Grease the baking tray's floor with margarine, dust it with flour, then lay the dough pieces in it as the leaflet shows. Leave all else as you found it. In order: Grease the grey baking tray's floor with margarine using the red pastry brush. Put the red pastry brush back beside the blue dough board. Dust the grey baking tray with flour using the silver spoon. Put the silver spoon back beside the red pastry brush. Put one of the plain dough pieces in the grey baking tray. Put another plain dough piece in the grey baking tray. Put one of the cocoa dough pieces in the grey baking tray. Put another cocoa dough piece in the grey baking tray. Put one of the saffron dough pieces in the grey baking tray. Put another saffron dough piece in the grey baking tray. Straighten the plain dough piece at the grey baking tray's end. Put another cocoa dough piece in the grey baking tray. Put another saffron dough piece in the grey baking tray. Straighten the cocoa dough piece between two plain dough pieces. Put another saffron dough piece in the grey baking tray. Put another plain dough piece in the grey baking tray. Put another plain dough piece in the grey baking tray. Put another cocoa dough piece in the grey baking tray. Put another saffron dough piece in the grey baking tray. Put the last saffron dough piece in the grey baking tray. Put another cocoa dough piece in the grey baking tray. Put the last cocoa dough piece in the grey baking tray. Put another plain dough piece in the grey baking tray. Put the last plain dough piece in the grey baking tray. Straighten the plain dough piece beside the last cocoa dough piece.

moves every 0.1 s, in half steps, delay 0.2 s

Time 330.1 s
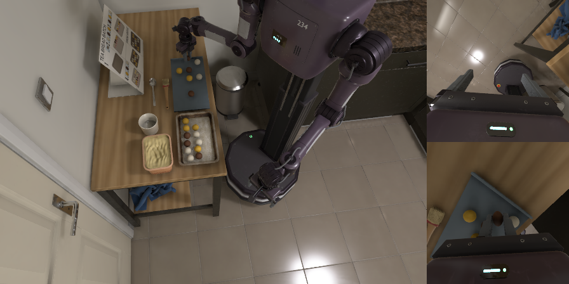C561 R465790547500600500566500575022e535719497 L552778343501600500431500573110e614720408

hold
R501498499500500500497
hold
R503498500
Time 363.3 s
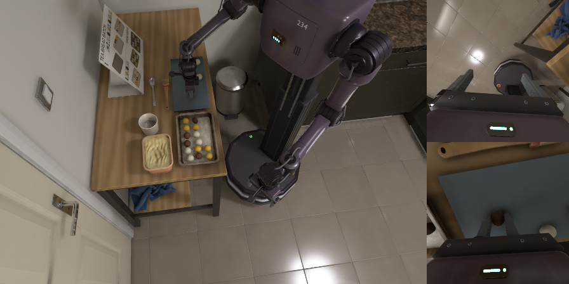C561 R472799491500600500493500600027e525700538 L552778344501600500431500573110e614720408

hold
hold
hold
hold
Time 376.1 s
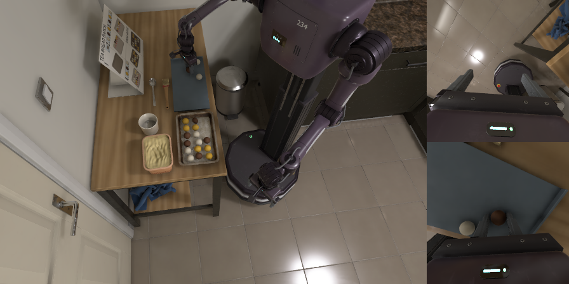C561 R467799533500600500444500583038e525686551 L552778344501600500431500573110e614720408

R503498500500500500497
hold
R503498500500500500497
R503498500
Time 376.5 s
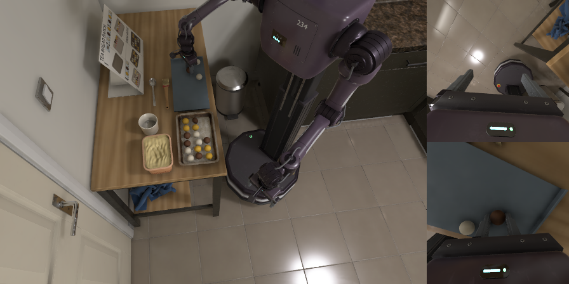C561 R467799534500600500444500583033e525685551 L552778344501600500431500573110e614720408

hold
R503498500500500500497
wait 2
R500498500500500500497
hold
R503498500
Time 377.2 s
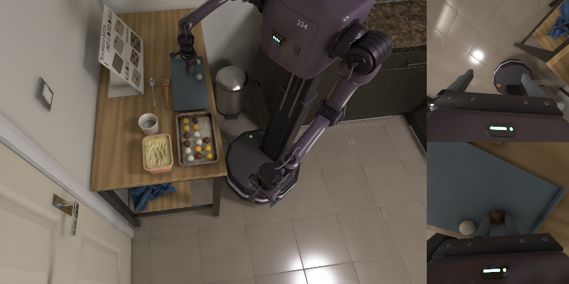C561 R467799534500600500444500583029e525685551 L552778344501600500431500573110e614720408

hold
R503498500499500501497
hold
R503480500
R503446500
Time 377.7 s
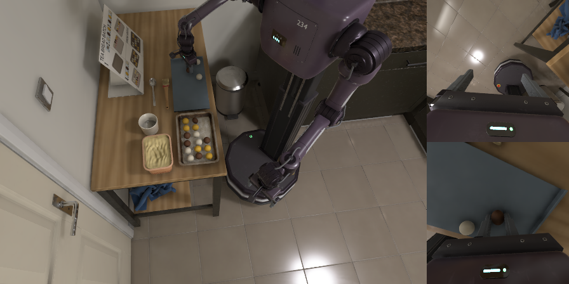C561 R467799534500600500444500583027e525685551 L552778344501600500431500573110e614720408

R510434481500508503500
R523448450498520507500
R534470424495528510500
R537492413494532511500e553520490
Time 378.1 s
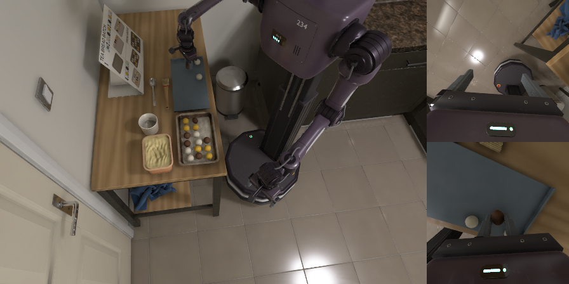C561 R467791532499600500446500584027e529681554 L552777344501600500431500573110e614720408

R538504407494534511500
R536506406492534510500
R535504404494536508500
R535502401496536504500
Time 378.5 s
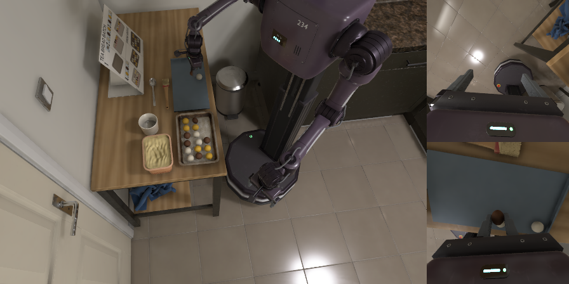C561 R475788514491600497467500594027e540686551 L552778344501600500431500573110e614720408

R535502399496536504500
R534502400496534504500
R534500400496536501500e514538458
R532500401496536498500
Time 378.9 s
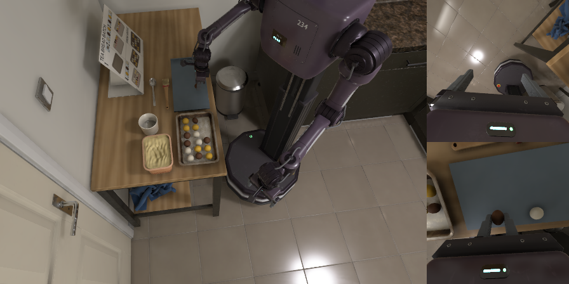C561 R482789492486599497495502600027e549694543 L552777344501600500431500573110e614720408

R529498401496536498500
R527498401497536497500
R524496401497534494500
R521494403497534494500
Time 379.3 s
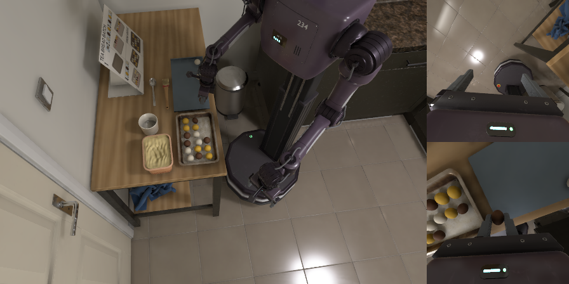C561 R489789469485599498523505597027e551703534 L552778343501600500431500573110e614720408

R517492405498534491500
R511490407498534489500
R506498411498532489500
R505516415498530489500
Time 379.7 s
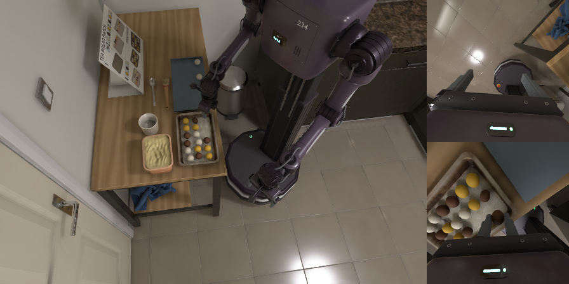C561 R493788448490600500548505588027e548712520 L552778343501600500431500573110e614720408

R503520438499522490500
R503510473499510496500
hold
hold
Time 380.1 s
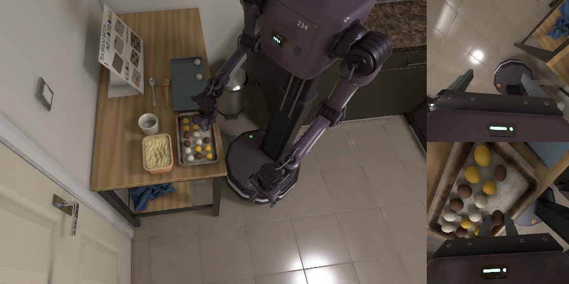C561 R494790429499600500566500575027e545718503 L552778343501600500431500573110e614720408

hold
hold
hold
R499500501
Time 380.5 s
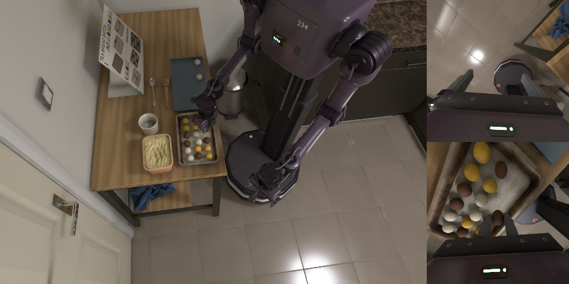C561 R494790429500600500567500574027e545718502 L552777344500600500431500573110e614720408

R497500503
hold
hold
hold
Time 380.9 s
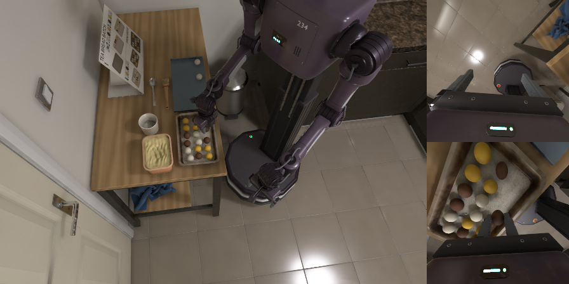C561 R493791429500600500567500574027e545718502 L552778343501600500431500573110e614720408

hold
hold
hold
hold
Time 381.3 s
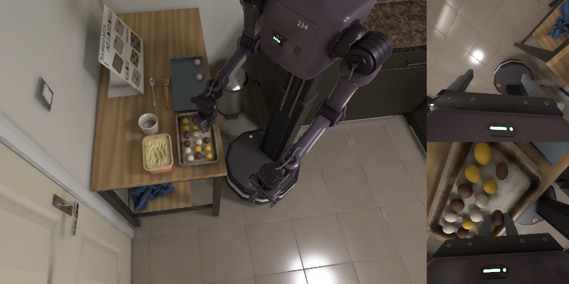C561 R493791429500600500567500574027e545718502 L552778343501600500431500573110e614720408

hold
R501510501500510500500
R501522501500518500500
R501532499500514500500
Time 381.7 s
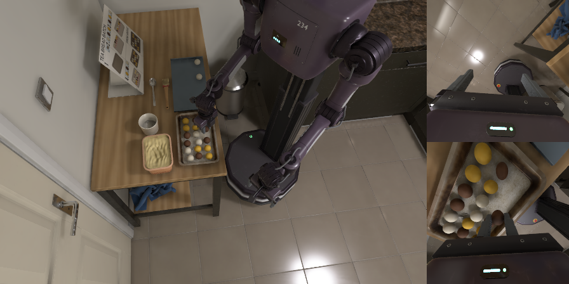C561 R493791429500600500567500574027e545718502 L552778343501600500431500573110e614720408

R500536500
R501532501
R503522503500500500509
R501510501
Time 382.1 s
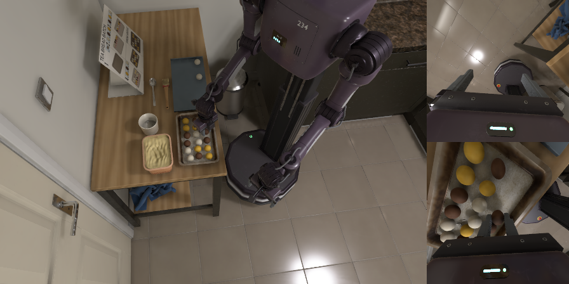C561 R493797429500600500574500568027e544719501 L552778343501600500431500573110e614720408

hold
hold
hold
hold
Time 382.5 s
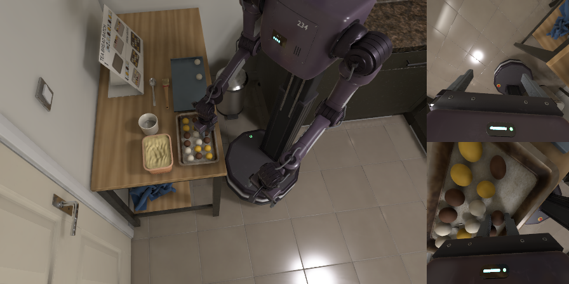C561 R493801429500600500574500568036e543719500 L552778343501600500431500573110e614720408

hold
hold
hold
hold
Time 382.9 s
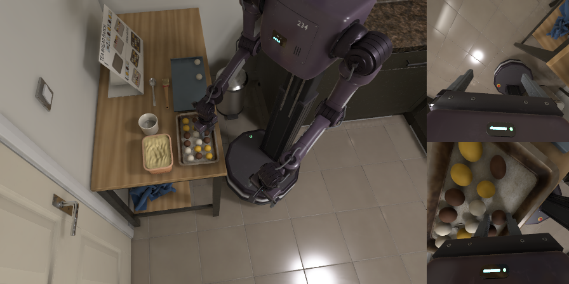C561 R493801429500600500574500568036e543719500 L552778343501600500431500573110e614720408

R504498502
hold
hold
hold
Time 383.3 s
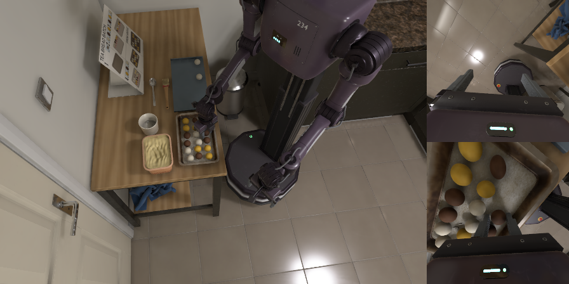C561 R493801429500600500574500568036e543719500 L552778343501600500431500573110e614720408

hold
hold
R499462501
R498428507499498501500
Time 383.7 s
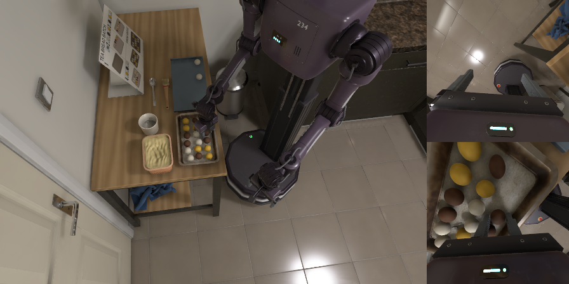C561 R494801429500600500574500568036e543719500 L552778343501600500431500573110e614720408

R498434542501492510500
R494458580505488520508
R490482603506482524500e471458620
R488498610504478523500
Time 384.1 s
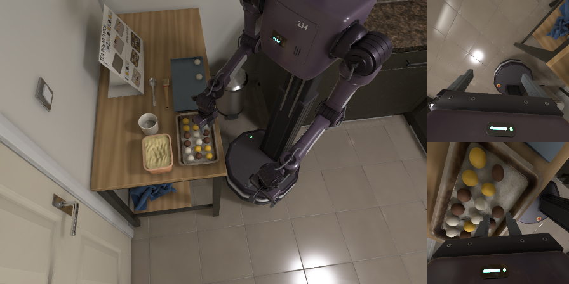C561 R493789433496600500572502570036e545717506 L552778343501600500431500573110e614720408

R488504610500476518500
R490504609496472514500e503430596
R491500604494468508500e523430579
R491498604493466501500e533434561
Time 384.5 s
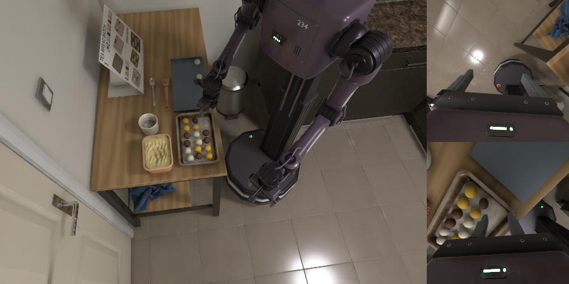C561 R490788456479598501559512580044e541706532 L552778344501600500431500573110e614720408

R491496607496468496500e526440550
R490492606499472493500e508446541
R487488606502476490500e492450536
R486484607506482486500e481456530
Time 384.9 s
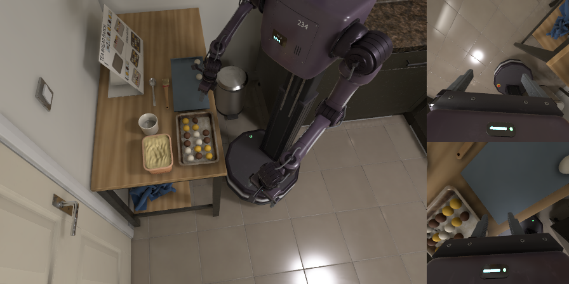C561 R488787479478597491537517591044e546690547 L552778344501600500431500573110e614720408

R484480608509486484500e486474518
R484482608512488484500e503500500
R487502600515492484500e496518490
R491522586514494485500
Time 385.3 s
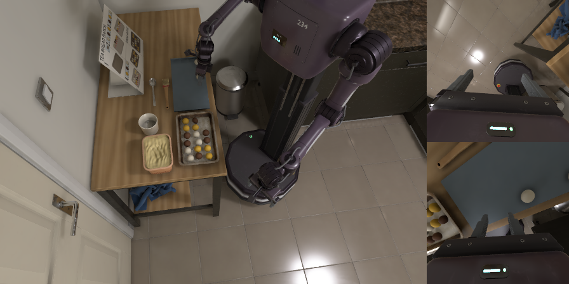C561 R484784503489599491523511597044e544681554 L552778344501600500431500573110e614720408

R494518551508496490500
R498506515
R501500501
hold
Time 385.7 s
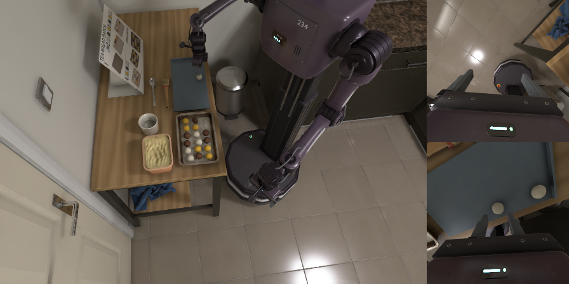C561 R482786521500600499519501598044e542683553 L552777344501600500431500573110e614720408

R504498499501500501500
hold
R501522499
R499560499
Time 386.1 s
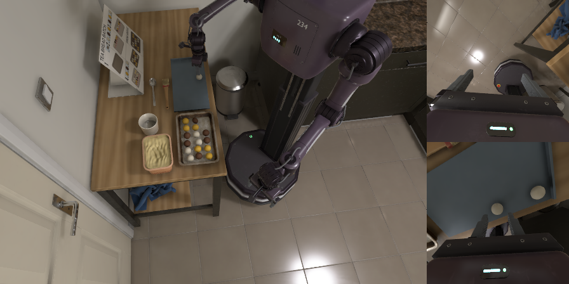C561 R482786521500600500519500598044e541683553 L552778343501600500431500573110e614720408

R499568499
R501544499
R503520500
hold
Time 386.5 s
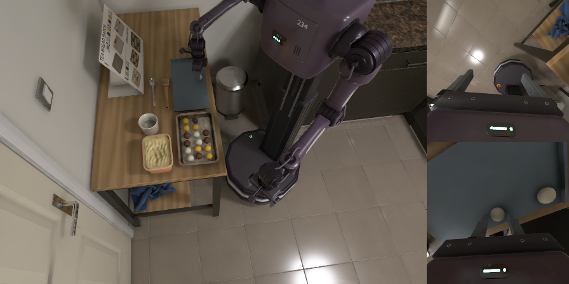C561 R481797521500600500519500598044e539687550 L552778344501600500431500573110e614720408

hold
R501498499
R501498499500500500497
hold
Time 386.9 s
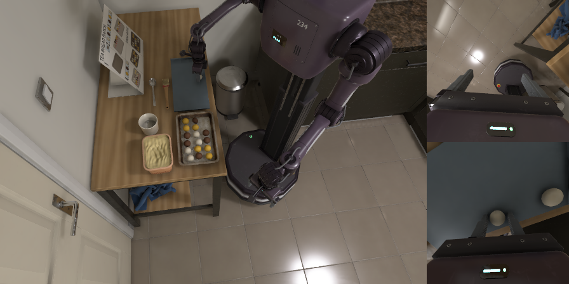C561 R482799521500600500519500598044e539688550 L552777344501600500431500573110e614720408

hold
hold
R503498500500500500497
hold
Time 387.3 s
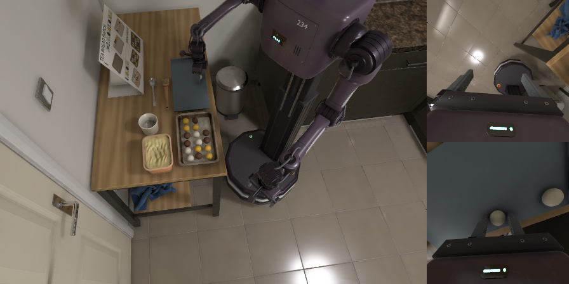C561 R482799521500600500519500598042e539689549 L552778344501600500431500573110e614720408

R500500500500500500497
hold
R503498500500500500497
hold
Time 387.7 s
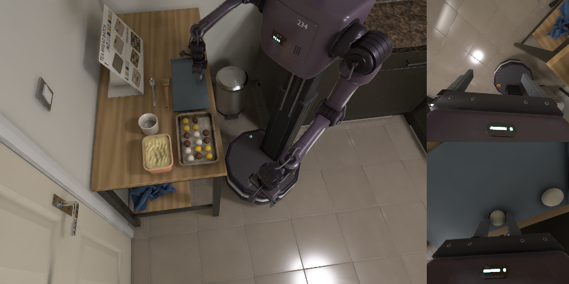C561 R481799521500600500519500598036e539689549 L552777344501600500431500573110e614720408

R503498500501500501497
hold
hold
R503498500500500500497
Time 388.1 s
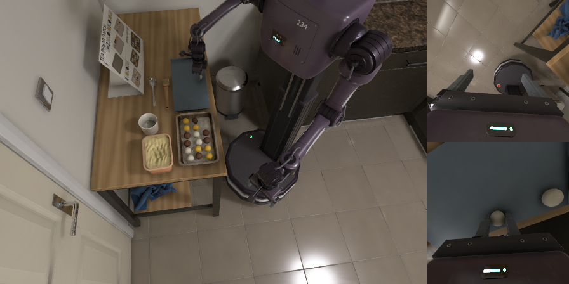C561 R481799521500600500519500598032e539689549 L552778344501600500431500573110e614720408

hold
hold
R503498500499500501497
hold
R503480500500500500500
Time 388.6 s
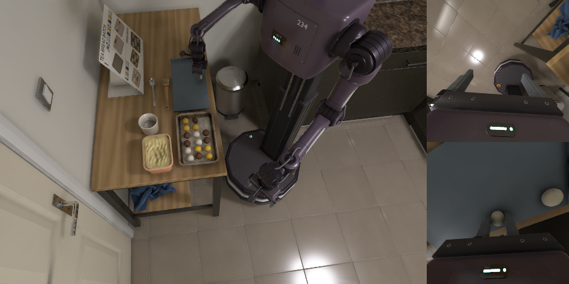C561 R481799521500600500519500598029e539689549 L552778344501600500431500573110e614720408

R501446499500500500497
R505436479497504505500
R512450441494508514500
R516474410492514521500
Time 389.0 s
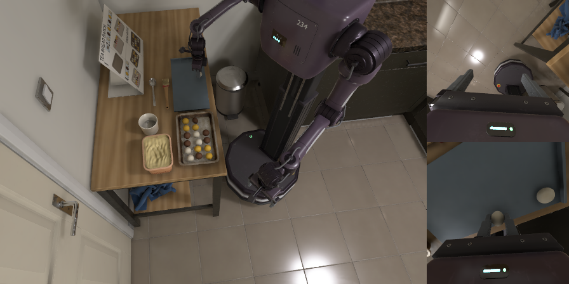C561 R481792520499600500519501598027e540686551 L552778344501600500431500573110e614720408

R518494395492518524500e551514482
R517504390493520519500
R516506392496524517500
R516506392499526514500
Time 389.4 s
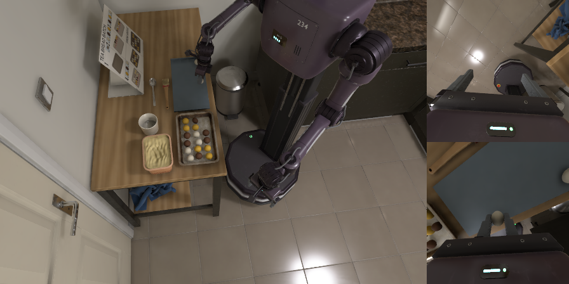C561 R485788500484599495530510595027e551687549 L552778344501600500431500573110e614720408

R517502393503528506500e482544465
R517498393503528500500e468554456
R517496393502526493500e471560443
R517494393499524487500e486564421
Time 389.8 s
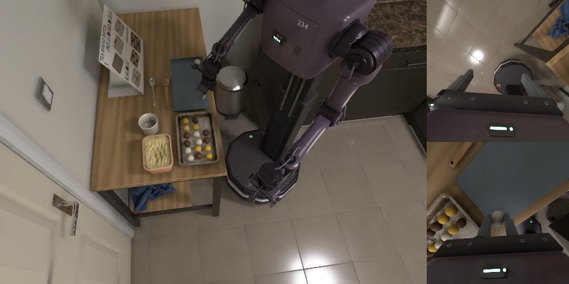C561 R487789476477597500548512587027e552695542 L552777343501600500431500573110e614720408

R513490392497520481500e506566398
R514498396496514477500
R514514402494512476500
R511518426495510480500
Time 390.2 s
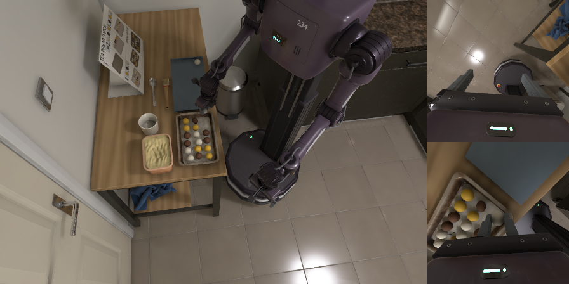C561 R490788452488599502563506577027e549709525 L552778343501600500431500573110e614720408

R505508466
R502502496499500499500
hold
hold
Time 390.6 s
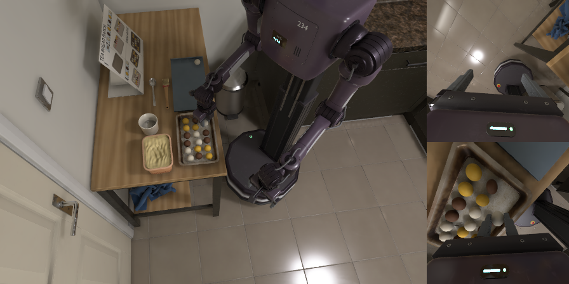C561 R492791439500600500567500574027e550716506 L552778343501600500431500573110e614720408

hold
hold
hold
R501498501
